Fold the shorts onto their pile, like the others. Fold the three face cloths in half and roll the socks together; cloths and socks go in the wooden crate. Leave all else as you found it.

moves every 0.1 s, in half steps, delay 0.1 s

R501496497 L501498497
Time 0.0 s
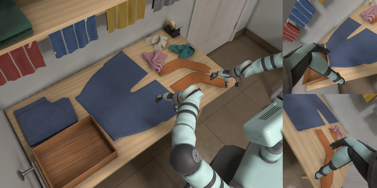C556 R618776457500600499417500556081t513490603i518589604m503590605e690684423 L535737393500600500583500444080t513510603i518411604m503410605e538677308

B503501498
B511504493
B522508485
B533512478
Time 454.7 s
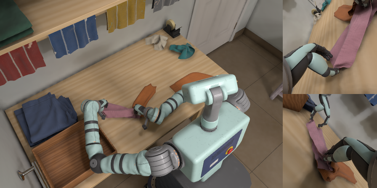C556 R498805421478595522433469567000t513533606i518542605m503540606e579782445 L449806426495600503461501408036t513485604i518436605m503436605e458773335

L503480501501498497500
L503464501501496497500
L504454503499492498500
L506448503498490496500
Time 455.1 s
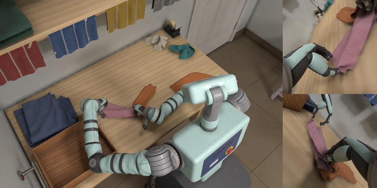C556 R498805421478595522433469567000t513533606i518542605m503540606e579782445 L449801426496600503463502407036t513485604i518436605m503436605e457771335

L510446502500490496500
L513448500500488496500
L516454501498488496500
L516462501498492496500e495488507
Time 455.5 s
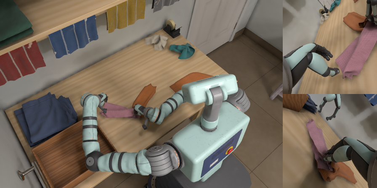C556 R498805421478595522433469567000t513533606i518542605m503540606e579782445 L451791427499600502472502404036t513485604i518436605m503436605e455766335

L512478501499496498500e499498507
L504490500
hold
hold
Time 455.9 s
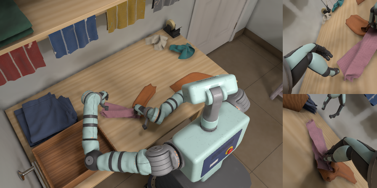C556 R498805421478595522433469567000t513533606i518542605m503540606e579782445 L453787427500600502475502403036t513485604i518436605m503436605e454764335

R502496499501500502500
Rt503532484i497482491m501493495
Rt501509495i499501499m500508499
Rt499485499i500517501m500520500
Rt499480499i500521500m500524501
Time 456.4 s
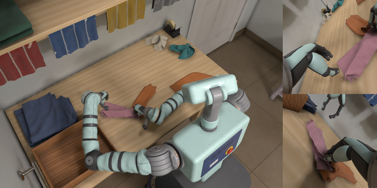C556 R498805421478595522433469567000t514534606i519543606m504542605e579782445 L453787427500600502474502403036t513485604i518436605m503436605e454764335

Rt499474499i499520498m500520499
R504496498t500487499i499512498m500510499
Rt500495500i500505500
Ri500501501m500500501
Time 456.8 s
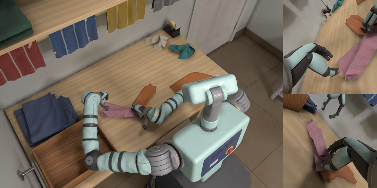C556 R498805421478595522433469567040t513513604i518565605m504566605e579782445 L453787427500600502474502403036t513485604i518436605m503436605e454764335

hold
Rt500501500
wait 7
Le495488498
Le486464491
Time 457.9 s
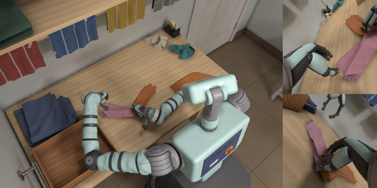C556 R498805420478595522433469567040t513513604i518566606m504566606e579782445 L453787427500600502474502403036t513485604i518436605m503436605e454764335

Le483448489
Le484444490
Le487444493
Le491452496
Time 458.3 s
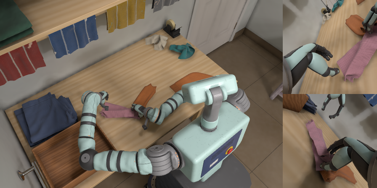C556 R498805420478595522433469567040t513513604i518566606m504566606e579782445 L453787427500600502474502403036t513485604i518436605m503436605e450753332

hold
hold
hold
hold
R503476501498494496500 L512498498500498500500t500498500i500501500m500502500
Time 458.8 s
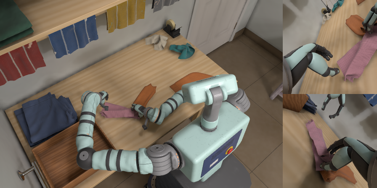C556 R498805421478595522433469567040t513513604i518566606m504566606e579782445 L453787427500600502475502403036t513485604i518436605m503436605e449747331

R503458501495488496500 L521498498500496500500t500492500i500507500m500508500
R502452504495486494500e495470525 L523496497500496500500t500488500i500511500m500512500
R503454505495484494500e497466529 L525496496500496500500t500489500i500510500m500511500
R504462507495480494500 L525498496500496500500t500496500i500503500m500505500
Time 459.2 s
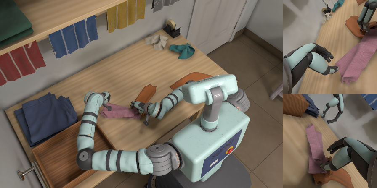C556 R498797421480596517426474562040t513513604i518566606m504566606e578778448 L456787426500600502477502403020t513477604i518444605m503445605e449747331

R506472512496476493500 L523498497t500497500i500504500m500503500
R511476521496472493500 L523498497500498500500t500498499i500501500m500501499
R515478533496472493500 L525498496t501487496i499508498m500505498
R518478543499470494500 L524500494499498498500t499500500i499500500m500501500
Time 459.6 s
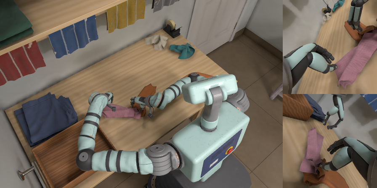C556 R499791425482598510414480547040t513513604i518566606m504566606e582771456 L461787426500600502479502402011t513472604i518448605m503450605e449747330

R521480550499468494500 L522502495t501492498i500505499m500503500
R525482557496466493500 L522502495500498500500t500505502i501498501m500498501
R527486560496464493500 L522502495
R526488559498464492500 L524504494500498500500
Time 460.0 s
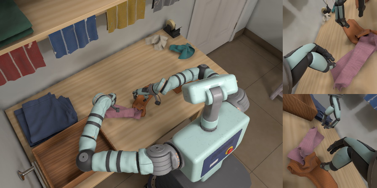C556 R504788436486599504404485524040t513513604i518566606m504566606e594763466 L466788425501600502481502402004t513468603i518451604m503451605e449747329

R523492558498466492500 L526504493
R521496552499464494500 L526504493500498500500
R521500548500464496500 L526504493500496500500e500498504
R521506545502464495500 L526506493
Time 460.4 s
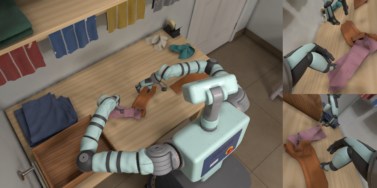C556 R509787448490600500401490497040t513513604i518566606m504566606e605757471 L471790424501600502483502402009t513472604i518450605m503450605e449747329

R520510546502464495500 L525508492500498500500
R519514544502464495500 L525510492500498500500
R517516541502466495500 L523510492500498500500
R517518536502468495500 L523512492500496500500
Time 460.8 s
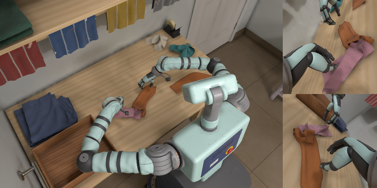C556 R513790459494600498405494470040t513513604i518566606m504566606e609756472 L476793422501600502485502401009t513472604i518450605m503450605e449748328

R516518535502470495500 L525514492
R516518530503470496500 L524516494500498500500
R514520527503472496500 L522516495
R513526525503474496500 L520520494
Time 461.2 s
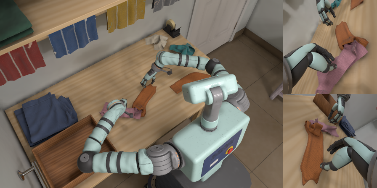C556 R516795466498600498414497449040t513513604i518566606m504566606e608757471 L481797421501600502487502401009t513472604i518450605m503450605e450750328

R510532520504476498500 L520526494
R510534515504480498500 L518530495
R509532513502484499500 L516528496
R506518508502490499500 L512514498
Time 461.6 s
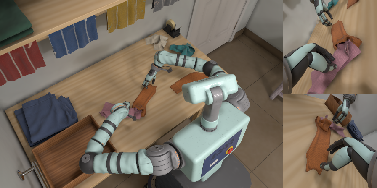C556 R518803471500600499424499435040t513513604i518566606m504566606e605760470 L485803420501600502487502401009t513472604i518450605m503450605e451755329

hold
L501498497
R501496497500500500500
hold
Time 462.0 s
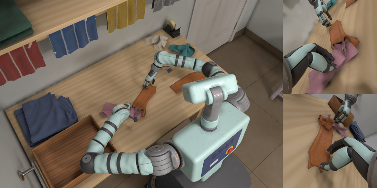C556 R519804472500600500426500432040t513513604i518566606m504566606e604761469 L486805420501600502487502401009t513472604i518450605m503450605e451757329

R502498499
hold
R503502494 L502500499
R502510487500498500500 L501508502
R503514485500496500500 L501514502
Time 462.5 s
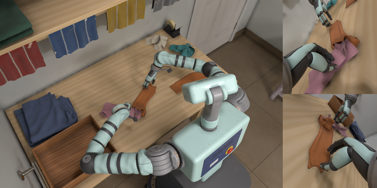C556 R519805471500600500426500432040t513513604i518566606m504566606e604762469 L485805420501600502487502401009t513472604i518450605m503450605e451757329

R502516483500496500500 L501516502
R502514487 L501512502
hold
hold
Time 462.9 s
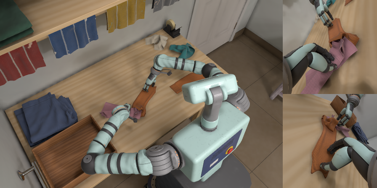C556 R519809468500600500428500431040t513513604i518566606m504566606e604764468 L485808421501600502487502401009t513472604i518450605m503450605e452759329

hold
L504500498
L502504499
L502506499
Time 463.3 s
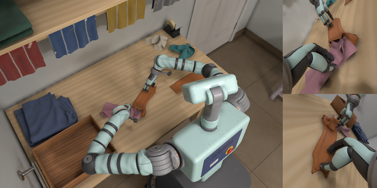C556 R519809468500600500428500431040t513513604i518566606m504566606e604764468 L485809421501600502487502401009t513472604i518450605m503450605e452759329

L502504499
L502502499
Li499500501
R501498497 Lm500499501
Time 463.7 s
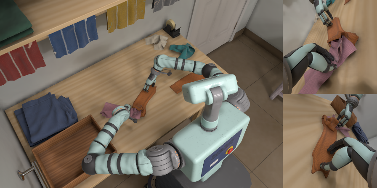C556 R519809468500600500428500431040t513513604i518566606m504566606e604764468 L485810421501600502487502401009t513472605i518450605m503450605e452760329

hold
Li500499500
R502496499
Li500498500m500498500
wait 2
R502500499 Li501498500m500499501
R502506499 L501500497
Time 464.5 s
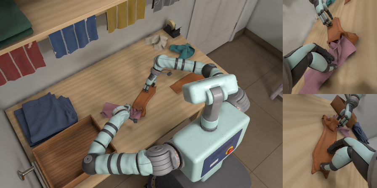C556 R519809468500600500428500431040t513513604i518566606m504566606e604764468 L485810421501600502487502401010t513472605i517450605m503449605e452760329

R502508499
R502506499 L502500499i500499501
R502506499
hold
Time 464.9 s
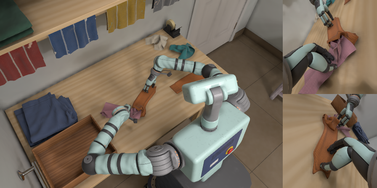C556 R519810468500600500428500431040t513513604i518566606m504565605e604765468 L485810421501600502487502401010t513472605i518449605m503449605e452760329

R502504499
hold
Rm500501500
R502502499
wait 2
Rt500505500i500495500m500496500 Li500499500
hold
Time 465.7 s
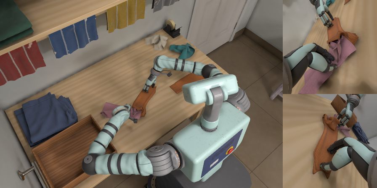C556 R519810468500600499428499431040t513513604i518565605m504565605e604765468 L485810421501600502487502401010t513472605i518449606m503449605e452760329

Rt500505500i500495500m500496500
Rt500504500i500494500m500496500
Rt500504500i500494500m500496501
Rt500504500i500494500m500496501
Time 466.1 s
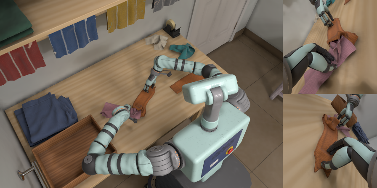C556 R519810468500600499428500431030t513518605i518561606m504561605e604765468 L485810421501600502487502401010t513472605i518449605m503449605e452760329

Rt500505500i500494500m500495500 Lm501499500
Rt500505500i500493500m500495500
R504504500t500505500i500493500m500495500
Rt500505500i500493500m500495500
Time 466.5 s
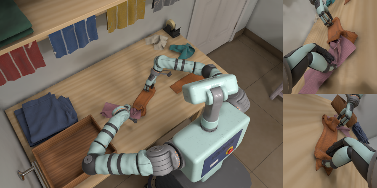C556 R519810468500600499428499431020t513523605i518555606m504555605e604765468 L485810421501600502487502401010t513472605i518449605m504449605e452760329

Rt500505500i500492499m500495500 Lm500500501
R503504501t500505500i500492499m500495500 Lm499500501
Rt500505500i500493500m500495500
Rt500506500i500494500m500495500 Li501500500
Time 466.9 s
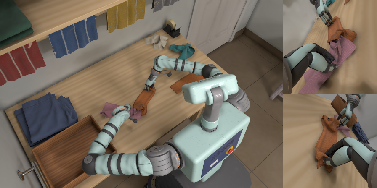C556 R519810468500600500428500431008t513528605i518547606m504549605e604765468 L485810421501600502487502401010t513472605i518449605m504449605e452760329

Rt500506500i500493499m500495500
Rt500507500i500493498m500495500
R502502499t500503499m500494500
Rm500494499 Li499500500
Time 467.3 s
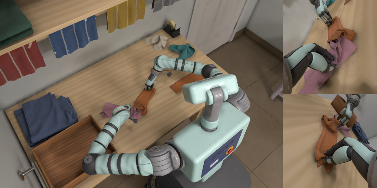C556 R519810468500600500428500431001t513530606i518543606m504545606e604765468 L485810421501600502487502401010t513472605i518449605m503450605e452760329

R502504499t500504498i499497499
Rt501519494i498491496m500496497
Rt503532487i497483492m501493495 Lm500499500
Rt505540479i497476487m501489493
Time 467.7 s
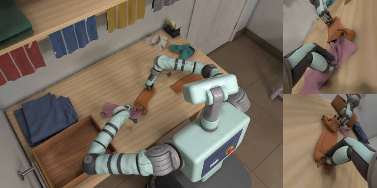C556 R519810468500600500428500431000t513530605i517542605m503542606e604765468 L485810421501600502487502401010t513472605i518449605m503450605e452760329

Ri497475486
hold
hold
Lm500499501
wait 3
R502502499
R505500504500502500500
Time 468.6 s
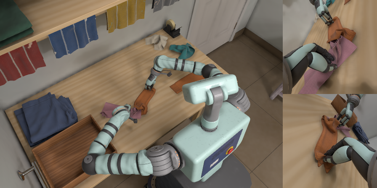C556 R519810468500600500428500431000t513531606i518542605m504542605e604765468 L485810421501600502487502401010t513472605i518450605m503450605e452760329

R506500508
R508498507500504500500
R508496507500504500500
R507494510500504500500 Lm500498501
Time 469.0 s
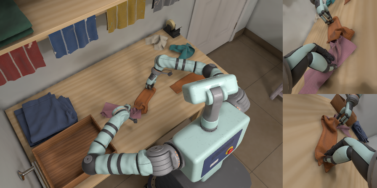C556 R520810470500600500427500432000t513531606i518542605m503542605e605765468 L485810421501600502487502401010t513472605i518450605m503450605e452760329

R507494510500504500500 Li501499501
R508494507500504500500
R508494507500504500500
R506496508501504502500 Li500499500
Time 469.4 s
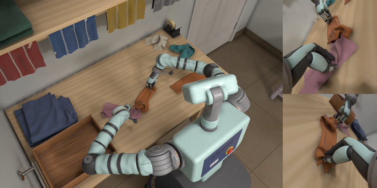C556 R522809472500600500425500434000t513531606i518542606m504542605e607764469 L485810421501600502487502401010t513472605i518450606m503449605e452760329

R506496508501504502500
R508494507500504500500
R508494507500504500500
R506494508500504500500 Lm500498500
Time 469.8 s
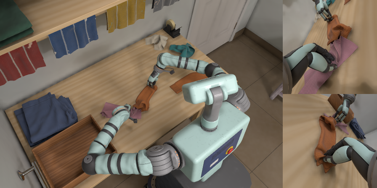C556 R523809474500600500423500437000t513531606i518542606m504542605e608764469 L485810421501600502487502401010t513472605i518450605m504449605e452760329

R506494508500504500500
R508496507500504500500
R508498507500504500500
R506496508500506500500 Lm500499501
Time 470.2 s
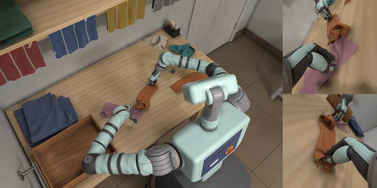C556 R524808476500600500421500439000t513531606i518542606m504542605e610763469 L485810421501600502487502401010t513472605i518450605m504449605e452760329

R506496508
R509496509500504500500 Li499499500
R509496509500504500500
R508496507500504500500
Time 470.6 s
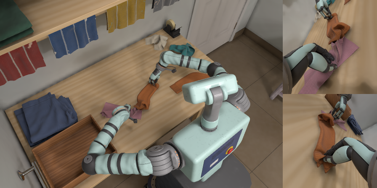C556 R526808478500600500419500442000t513531606i518542606m504542605e612763470 L485810421501600502487502401010t513472605i518449605m504449605e452760329

R506496508500504500500 Li500499500
R506498508500504500500
R508498507500506500500
R508498507
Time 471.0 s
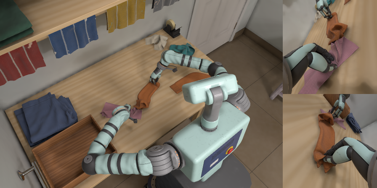C556 R527808480500600500417500445000t513531606i518542606m504542605e613763470 L485810421501600502487502401010t513472605i517449605m504449605e452760329

R508498507502504499500
R509498509502506499500
R509498509 Li501499500
R508496507500504500500
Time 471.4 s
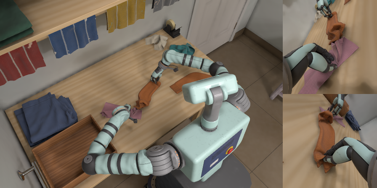C556 R529808482500600500415501448000t513531605i518542606m504542605e615763470 L485810421501600502487502401010t513472605i517449605m504449605e452760329

R508496507500504500500
R506498508500504500500 Li500499501
R506498508500504500500
R508496507501504502500 Li500500501m499499502
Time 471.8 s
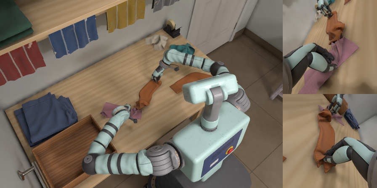C556 R530808484501600500413501450000t513531605i518542606m504542605e616762470 L485810421501600502487502401010t513472605i518449605m504449605e452760329

R508496507501506502500
R508498507500506500500
R508498507 Li500499500
R506498508500504500500 Lm500498500
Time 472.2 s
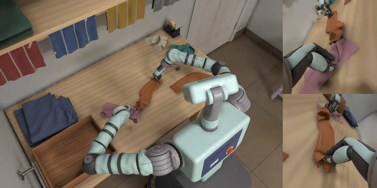C556 R532808486500600500411500454000t513531605i518542606m504542605e618762470 L486810421501600502487502401010t513472605i518450606m503450606e452760329

R506498508500504500500
R508496507500504500500
R508496507500506500500
R508498507 Lm501498501
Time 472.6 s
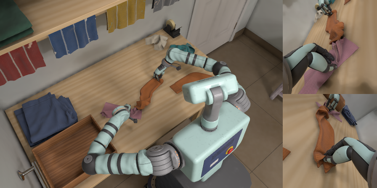C556 R533808488500600500410500456000t513531605i518542606m503542605e619762470 L485810421501600502487502401010t513472605i518450605m503449605e452760329

R508498507500504500500
R508496507500504500500
R508496507500504500500
R508498507500504500500
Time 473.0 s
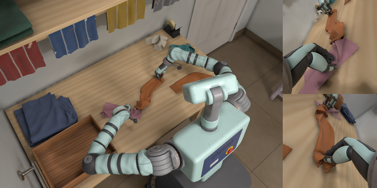C556 R535808490500600500409500459000t512531605i518542605m503542605e621762470 L485810421501600502487502401010t513472605i518449605m504449605e452760329

R507498505500504500500
R504496503
Li499499500m499498501
R502498499
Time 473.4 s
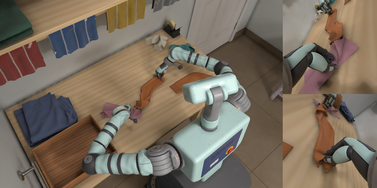C556 R536808491500600500408500461000t512531605i518542605m503542605e622762470 L485810421501600502487502401010t513472605i518449605m504449605e452760329

hold
Li500499500
hold
R499496498
hold
R499498498 Li501499500m500498501
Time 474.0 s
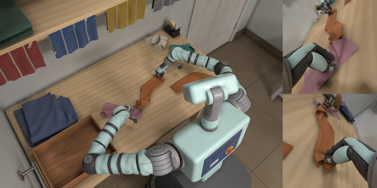C556 R536808491500600500408500461000t512532605i518542605m503542605e622762470 L485810421501600502487502401010t513472605i517449605m503449605e452760329

hold
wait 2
R503496501500502500500 Li500500501
R506496503
R508496507500504500500
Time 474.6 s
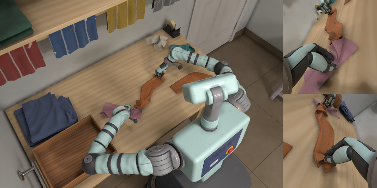C556 R536808491500600500407500462000t512532605i518542605m503542605e622762470 L485810421501600502487502401010t513472605i518449605m503449605e452760329

R508498507 Lm501498501
R508498507500504500500
R506496508
R506496508503504501500
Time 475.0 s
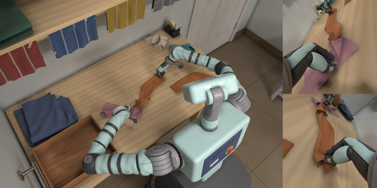C556 R538808493500600500406500465000t512532605i518542605m503542605e623761470 L485810421501600502487502401010t513472605i518450606m504449605e452760329

R508496507 Lm500498501
R508496507500502500500 Li500499500m499498501
R506496508500504500500
R506498508500504500500
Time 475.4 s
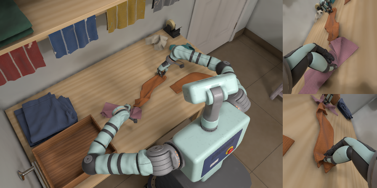C556 R539808495500600500406500467000t512532605i518542605m503542605e624761470 L485810421501600502487502401010t513472605i518449606m504449605e452760329

R508498507500504500500 Li499500500
R508496507
R508496507500502500500
R509496509500504500500
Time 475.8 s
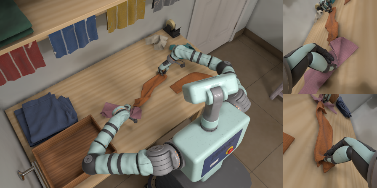C556 R540808497500600500405500469000t512533605i518542605m504542605e625761470 L485810421501600502487502401010t513472605i517449605m503449605e452760329

R507496510500504500500 Li500499499
R506498508500504500500
R505498506 Li501499500
R508496507500504500500 Li501500500
